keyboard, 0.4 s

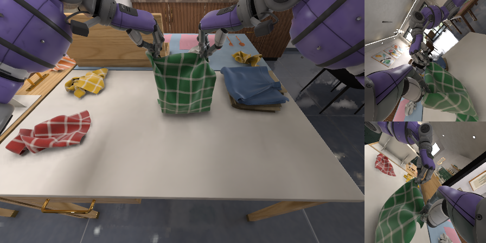R 70 196 437, -12 94 30, -86 -25 44, 0, tips 15 42 123, 22 53 126, 3 48 124, -12 47 121. L -88 197 437, 18 93 31, -94 25 -22, 0, tips 13 -61 115, 22 -51 123, 3 -55 124, -13 -51 122. Base. Head 0 50. Camera 1249, 0 77 64, 100 0 0

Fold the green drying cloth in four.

R> f28 s32 k2 q3 l2 L> f28 s32 k2 e1 j1
